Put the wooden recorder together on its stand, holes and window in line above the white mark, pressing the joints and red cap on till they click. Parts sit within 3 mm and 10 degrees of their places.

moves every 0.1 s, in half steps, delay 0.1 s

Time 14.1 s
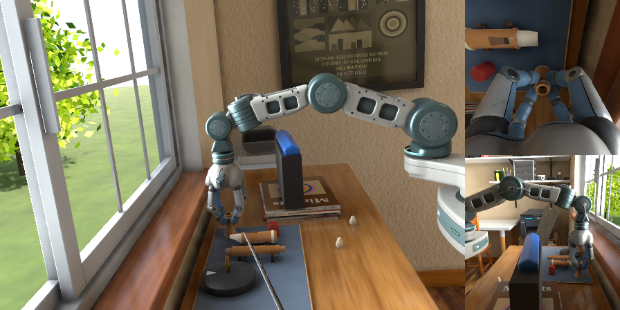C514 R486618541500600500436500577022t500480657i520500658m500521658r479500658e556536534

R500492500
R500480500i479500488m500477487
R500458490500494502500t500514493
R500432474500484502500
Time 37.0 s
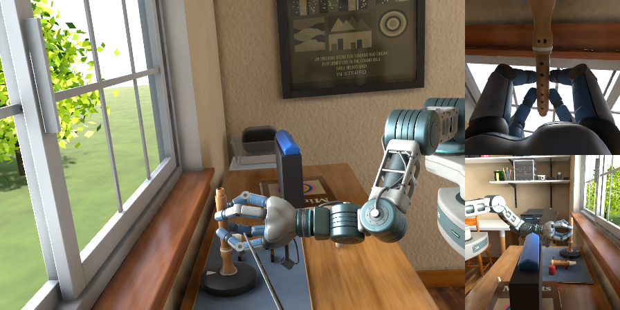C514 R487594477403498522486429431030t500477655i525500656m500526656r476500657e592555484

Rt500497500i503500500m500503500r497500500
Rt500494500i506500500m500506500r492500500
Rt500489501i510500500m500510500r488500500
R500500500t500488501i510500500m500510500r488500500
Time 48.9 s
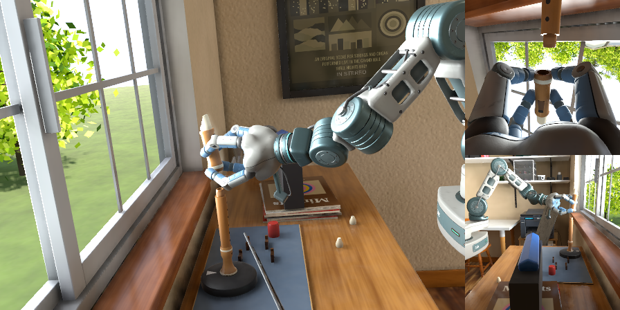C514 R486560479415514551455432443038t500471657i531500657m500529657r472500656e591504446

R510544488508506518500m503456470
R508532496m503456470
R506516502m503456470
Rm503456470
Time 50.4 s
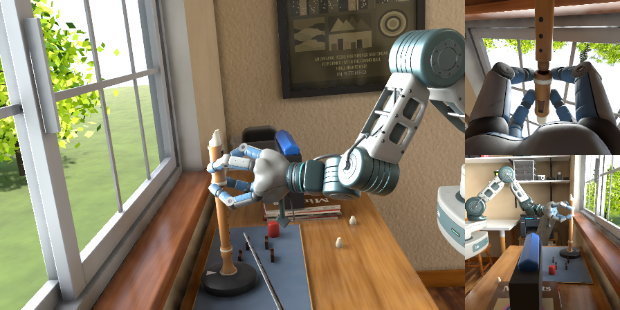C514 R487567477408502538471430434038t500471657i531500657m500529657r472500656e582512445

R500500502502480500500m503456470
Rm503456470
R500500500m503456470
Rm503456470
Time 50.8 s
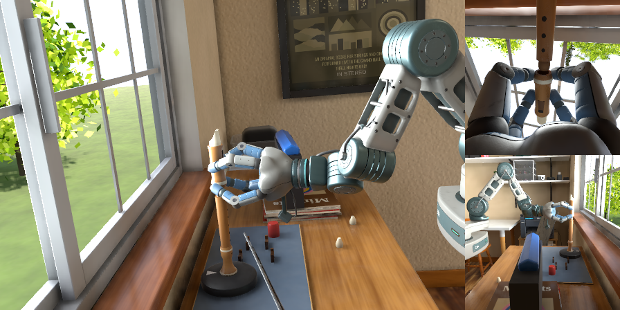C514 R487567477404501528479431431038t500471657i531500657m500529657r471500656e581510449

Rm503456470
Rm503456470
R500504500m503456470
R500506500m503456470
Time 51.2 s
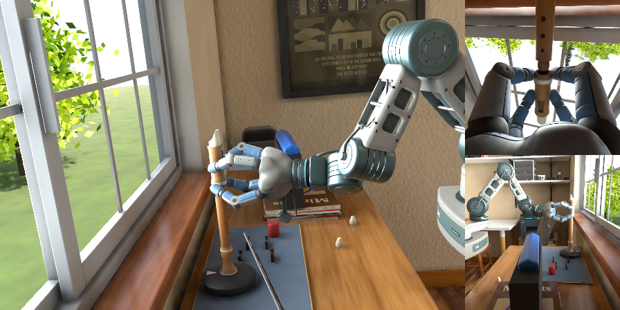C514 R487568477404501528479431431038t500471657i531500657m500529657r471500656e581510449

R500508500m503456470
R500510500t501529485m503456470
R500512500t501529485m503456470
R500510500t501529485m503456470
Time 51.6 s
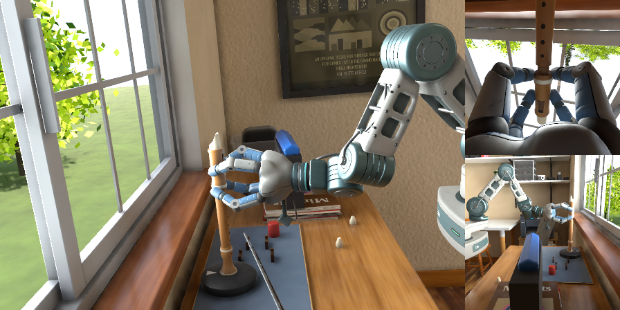C514 R487570477404501528479431431038t500471657i531500657m500529657r471500656e580512448

Rt501529485m503456470
Rt501529485m503456470r542499472
Rt501529485m503456470
Rm503456470
Rm503456470
R500506500m503456470
R500514500m504456470
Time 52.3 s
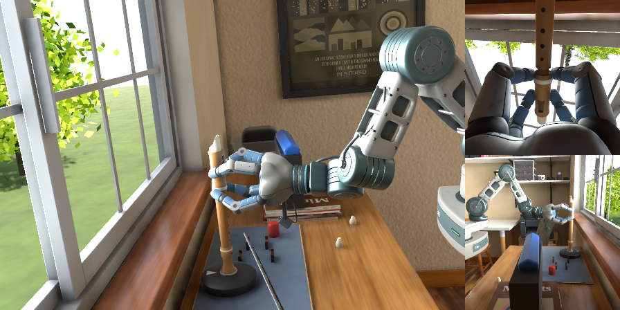C514 R487571477404501528479431431038t500471657i531500657m500529657r471500656e579513448

R500518500m504456470
R500520500t501529486m504456470
R500522500t501529486m504456470
R500520500m504456470
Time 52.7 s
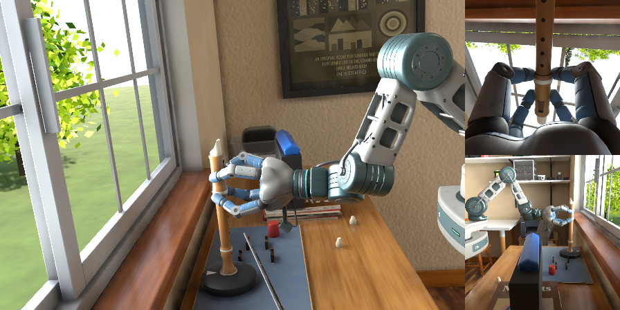C514 R487573477404500528480431430039t500471657i531500657m500529657r471500656e578515447

R500520502t501529485m504456470
Rt500531482i455500471
R500514500
R500506500
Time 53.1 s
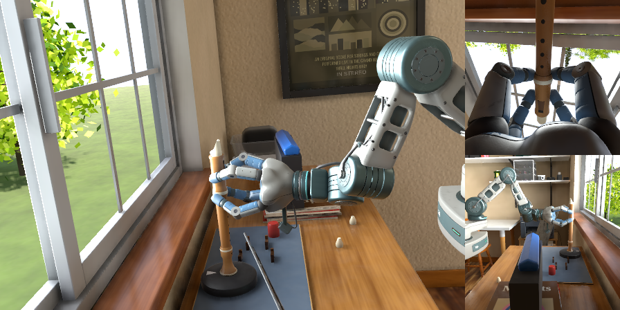C514 R488573477404500528480431430038t500471656i531500657m500529657r471500656e578516447

R500500500
R500494500
R500492500
hold
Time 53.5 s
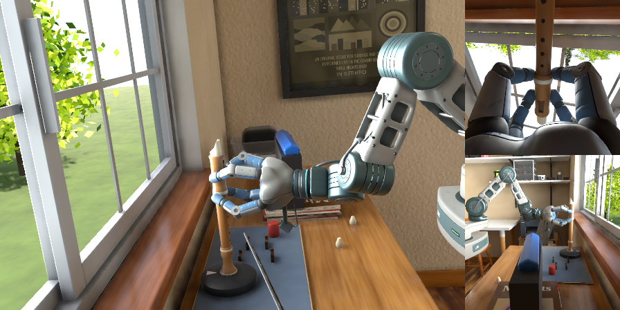C514 R487572477404501528479431431038t500471656i531500657m500529657r472500656e579514447

hold
hold
R500504500
R500506500t500524488i464500480m500465480r533500481
R500506500t500508497i487500495m500487495r512500495
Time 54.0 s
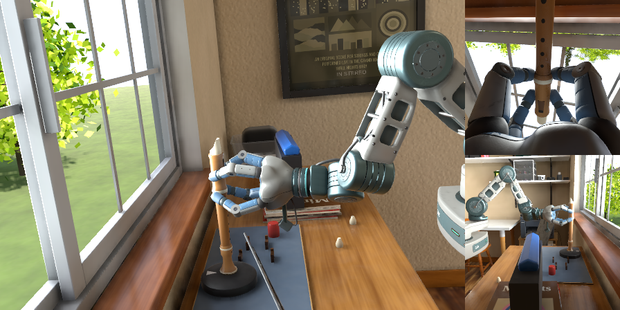C514 R487573477404501528479431430038t500471656i531500657m500529657r472500656e578515447

Rt500499500i501500500m500501500r499500500
Rt500497500i503500500m500503500r497500500
Rt500496500i504500500m500504500r496500500
Rt500490500i509500500m500511500r489500500
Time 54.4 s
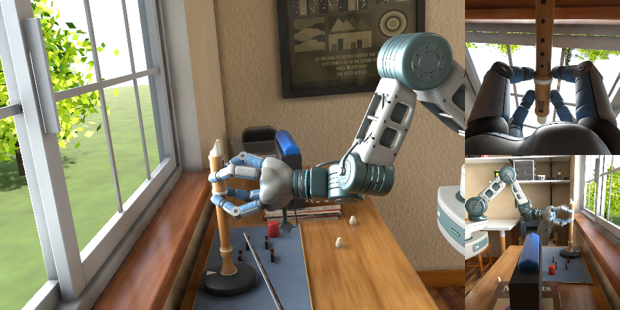C514 R487573477404501528479431431045t500468657i535500657m500532657r468500657e578515447

Rt500489500i510500500m500512500r488500500
Rt500493500i506500500m500508500r492500500
Rt500498500i501500500m500502500r498500500
Ri498500500
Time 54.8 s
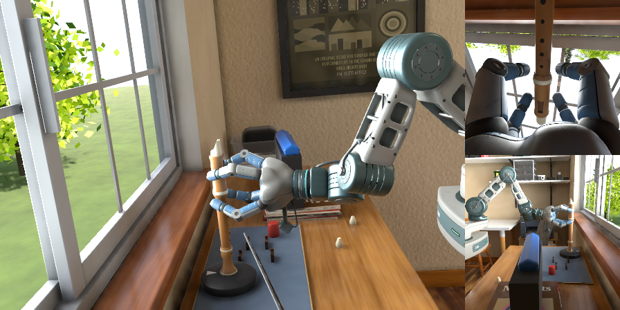C514 R487573477404501528479431431066t500458657i543500657m500542657r458500657e578515447

hold
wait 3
R524500494t500504500i495500500m500495500r504500500e522498494
R548500490e540498488
R562504500496502492500m500495500
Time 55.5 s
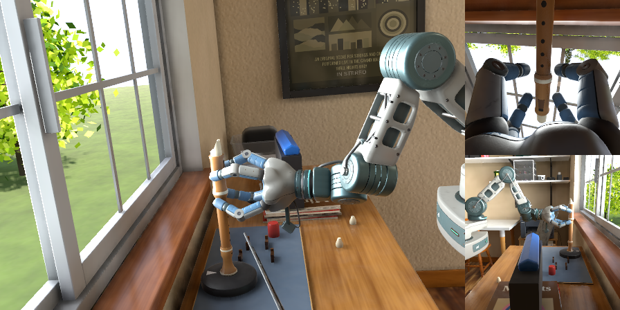C514 R492573476404501528479431430059t500461657i538500657m500539657r461500657e582515446

R558514518492506484500t500504500i496500500m500495500r504500500
R548522536488510476500
R542526546484512470500t500504500r504500500
R538532556482512468500t500506499i489500497m500489497r510500498e544438556
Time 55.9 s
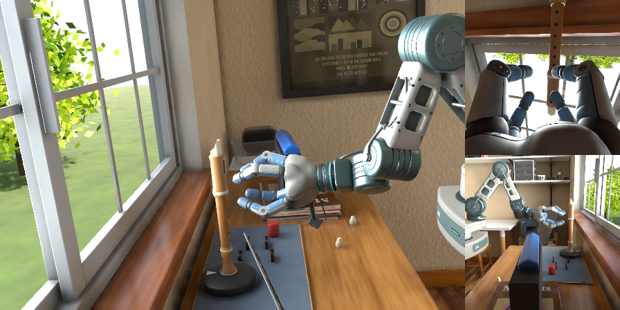C514 R503577482407518533464430438050t500465657i535500657m500534657r465500657e589505450

R538538564482510468500t500501500i499500500m500499500r501500500e554452562
R540540568484510468500t500507498i488500496m500489496r511500497e556464558
R536542572484510466500t500498501i504500501m500505501r497500501e548474550
R532544574482510466500e532484544
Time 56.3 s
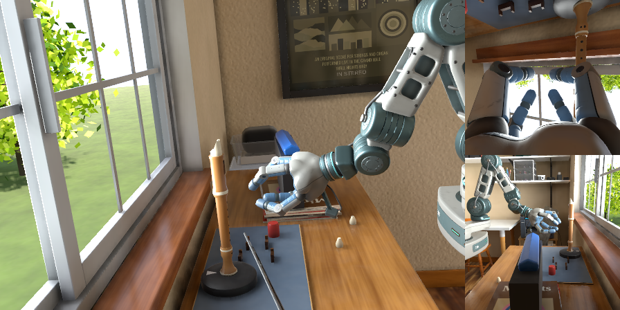C514 R512587496417543537444434450038t500470656i527500655m500527655r472500655e599497461

R530544576482508468500r494500502e516494540
R530546578482508468500e502504538
R526546576484510468500e490508534
R522548574484510468500e480512536
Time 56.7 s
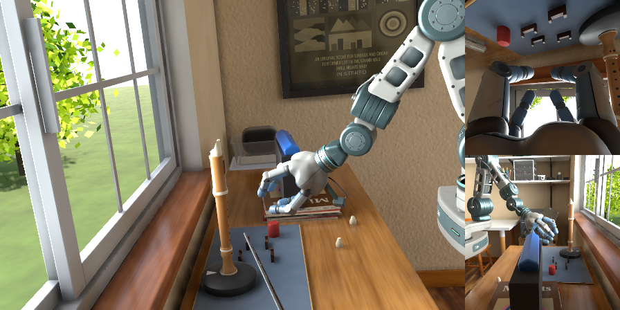C514 R518597512432564535427443462048t500466657i533500657m500534657r467500657e601497469

R520546570484512468500
R516544564482512468500
R510542556484510468500
R502542548484510470500
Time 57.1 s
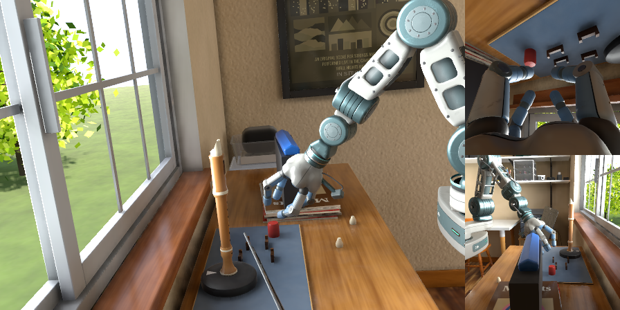C514 R522606524449580532414456474049t500466657i533500657m500534657r467500657e596499476

R498540538486510474500
R494536524492506484500
R492528512
R494514504
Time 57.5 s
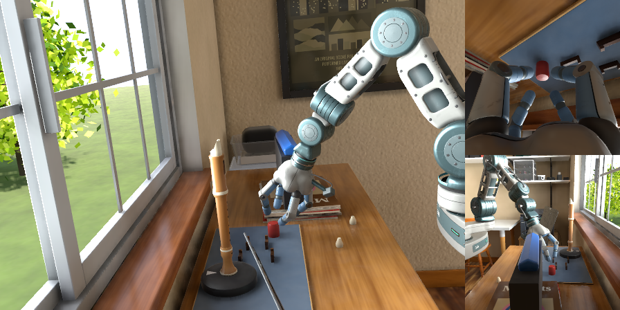C514 R521615531464589527407468481049t500466657i533500657m500534657r467500657e585503485

R498504502
hold
hold
hold
R492518504
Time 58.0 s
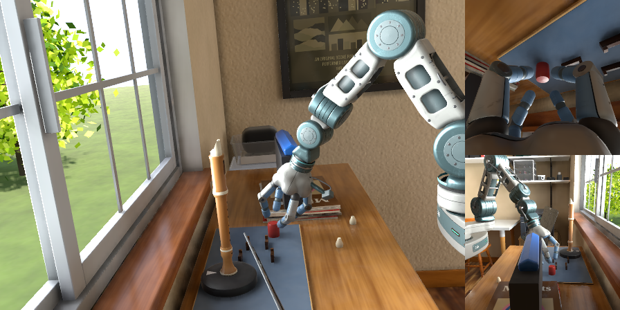C514 R521615532463589527407468481049t500466657i533500657m500534657r467500657e584504485

R484536510
R482540512
R486530510500500500500
R492522506
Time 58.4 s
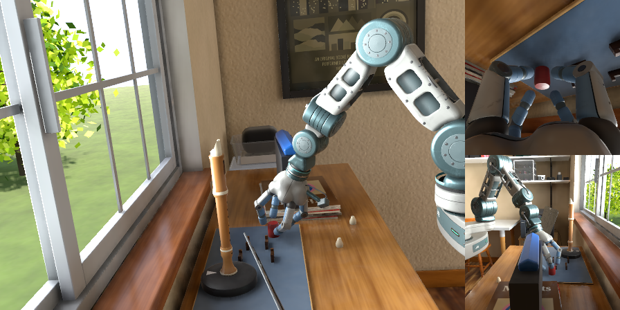C514 R518622534464589527407468481049t500466657i533500657m500534657r467500657e578508490

R492516506
hold
hold
hold
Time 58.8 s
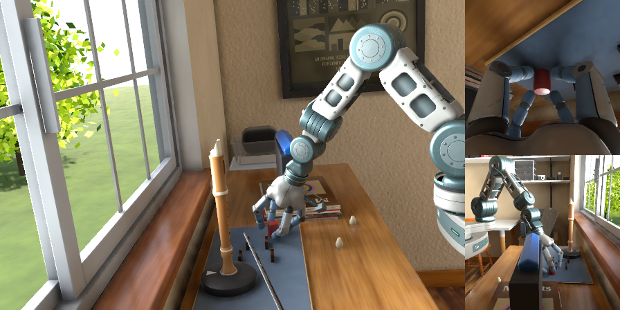C514 R517624534464589527407468481049t500466657i533500657m500534657r467500657e577509491

Rt500505500i496500500m500496500r505500500
hold
Rt500505500
Rt500505500i496500500m500496500r505500500
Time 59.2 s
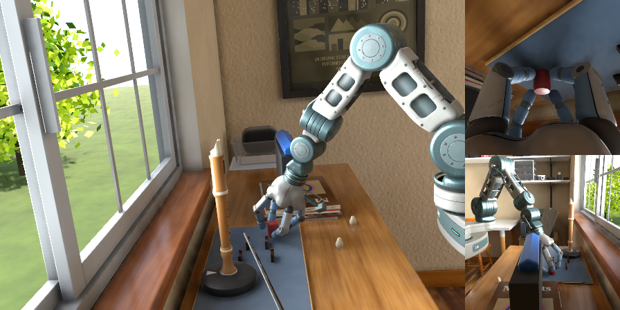C514 R517624534464589527407468481041t500470657i530500657m500531657r471500657e577509491

Rt500505500m500496500r505500500
Rt500505500i496500500m500496500
Rt500505500i496500500m500496500r505500500
Rt500501500m500501500r505500500
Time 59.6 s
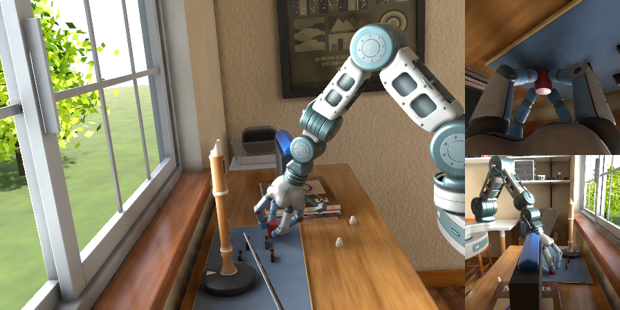C514 R517624534464589527407468481032t500476658i526500657m500527657r475500658e577509491

Rt500506497i493500497m500492497r508500496
Rt500517491i475500487m500474487r525500486
Rt500527484i461500474m500459474r539500473
Rt500529482i457500470m500456469r542500469
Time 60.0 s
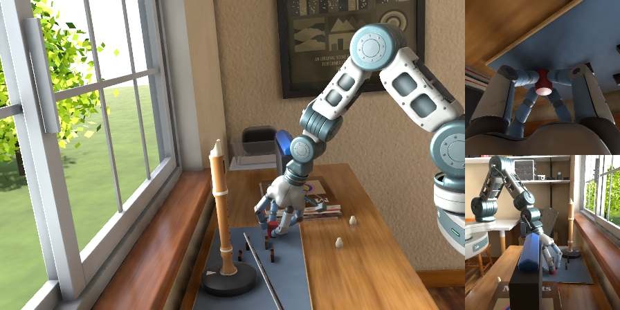C514 R517624534464589527407468481028t500479656i524500656m500525657r478500656e577509491

hold
Rt500527483i459500470r540500470
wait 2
R502488500
R504468500
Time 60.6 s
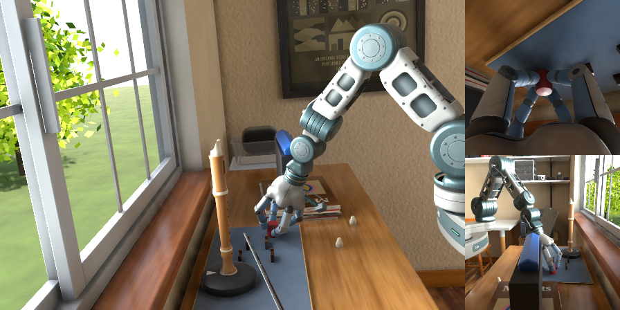C514 R517624534464589527407468481026t500480656i524500656m500525657r479500656e577509491

R508434496
R508408490
R504394482500496498500
R498392476498492498500
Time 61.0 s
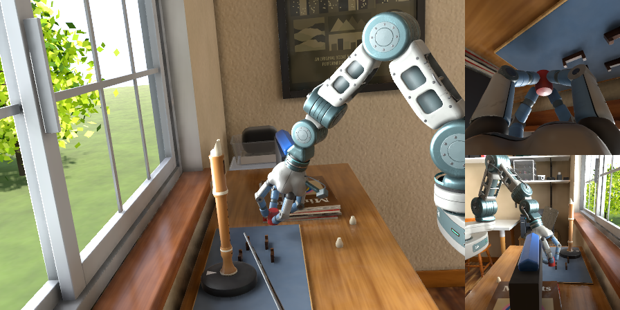C514 R519609533463589527407468481026t500480656i524500656m500525657r479500656e587501483

R490394470498490498500
R486396466498488498500
R480398458498488496500t500526484i459501469m501457468r540501470
R476402454498488496500
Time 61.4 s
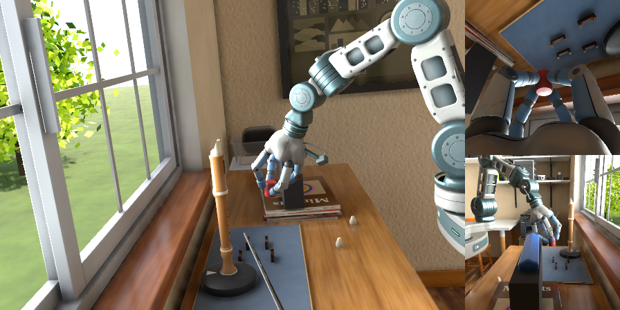C514 R517590527463590524408468475026t500480656i524500656m500525657r479500656e594497477

R472406448498488496500
R468408444496488498500
R464412440496486498500
R462416440498486498500
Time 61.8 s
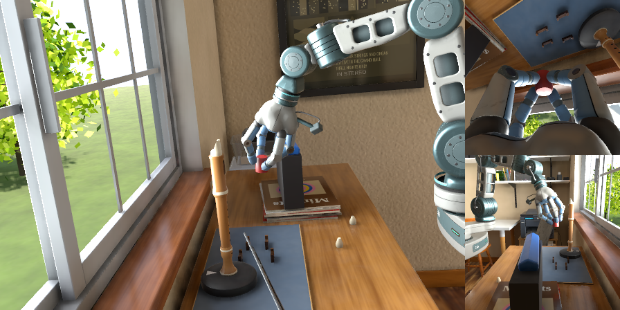C514 R511568515463591519410470467026t500480656i523500656m500525656r479500656e599495472

R460418436498486498500i459501469m501457468r540501470
R460422434496486498500i459501469m501457468r540501470e474508492
R456426432496486496500i459501469m501457468r540501470e464510494
R454430428498486496500i459501469m501457468r540501470e456512498
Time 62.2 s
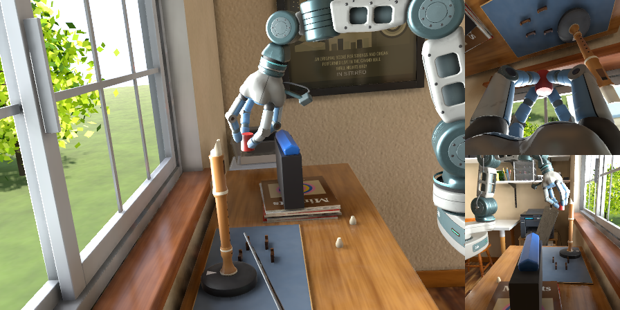C514 R504552503463592514413471460026t500480656i523500656m500525656r479500656e596496471

R450436426498484498500i459501469m501457468r540501470e448514500
R448446426496482498500i459501469r540502470e438522498
R448466424496478496500i459502469m501457467r540502470e434522502
R452488430496476496500i459502469m501457467r540502470e442518510
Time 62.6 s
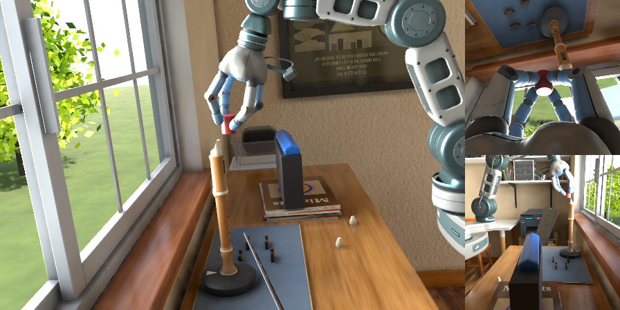C514 R494539487464593508417472451026t500480656i523500656m500525656r479500656e585499470

R468506458496484498500i459502469m501457467r540502470
R488512484498494500500i459502469m501457468r540502470
Rt500526485i459502469m501457468r540502471
Ri458502469m501457468r540502471
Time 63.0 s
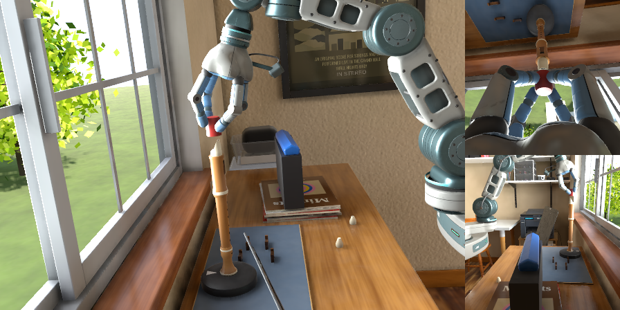C514 R487539478466594502423473442026t500480656i523500656m500525656r479500656e578501472

Ri458502469m501457468r540502471
Ri458502469m501457468r540502471
R500502500i458502469m501457468r540502471
Ri458502469m501457468r540502471
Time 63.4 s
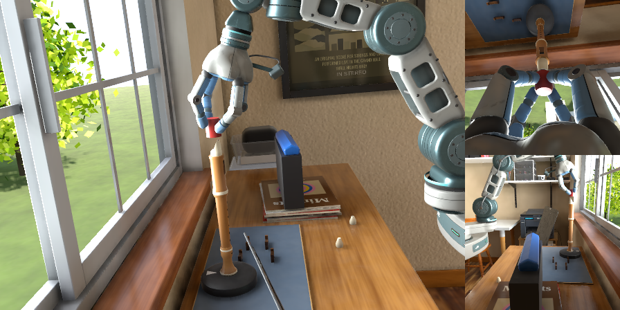C514 R487539478465594502423473442026t500480656i523500656m500525656r479500656e578501472

Ri458502469m501457468r540502471
R502502500i458502469m501457468r540502471
R502506500500500498500i458502469m501457468r540502471
R502512500i458502469m501457468r540502471
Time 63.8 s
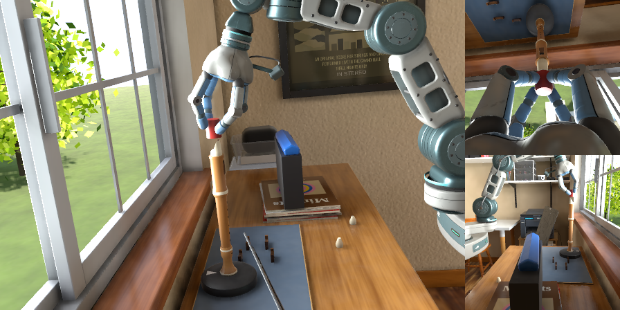C514 R487540478465594502423473442026t500480656i523500656m500525656r479500656e578501472

R500516500500500498500t500525485i458502469m501457468r540502471
R500516500i458502469m501457468r540502471
R500516500i458502469m501457468r540502471
R500516502i458502468m501457467r540502470
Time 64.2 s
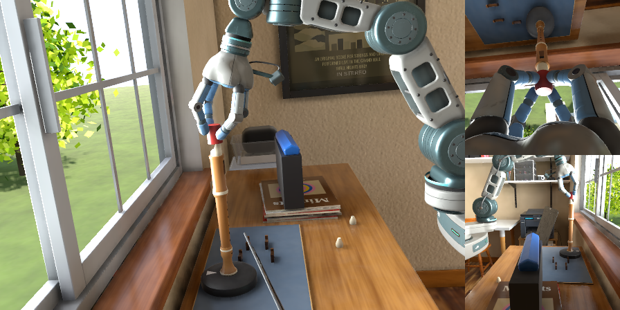C514 R487543477466594502423474442026t500480656i523500656m500525656r479500656e579501472

R498516502i458502468m501457467r540502470
R498512500i458502468m501456467r540502470
Ri458502468m501457467r540502470
Ri458502468m501456467r540502471
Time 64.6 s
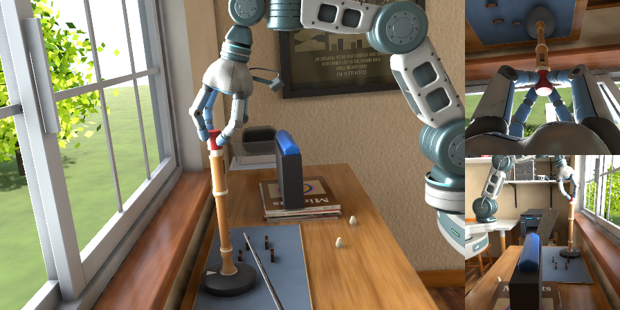C514 R487546478467594502422474442026t500480656i523500656m500524656r479500656e579501472

Ri458502468m501456467r540502471
Ri458502468m501456467r540502471
R500502500i458502468m501456467r540502471
R500508502i458502468m501456467r540502471
R498514502i458502468m501456467r540503471
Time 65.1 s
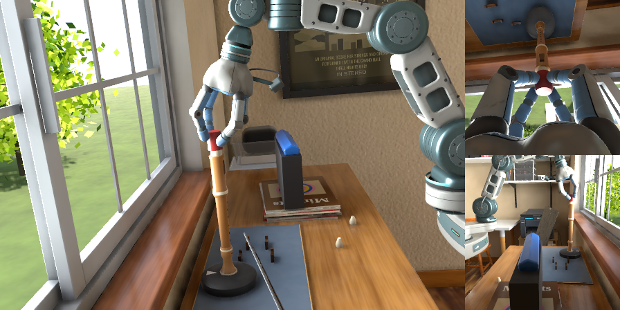C514 R487546478466594502423474442026t500480656i523500656m500524656r479500656e579500472

R498516500i458502468m501456467r540503471
R500516500i458502468m502456467r540503471
R500516500t500525486i458502468m502456467r540503471
R500518500i458502468m502456467r540503471
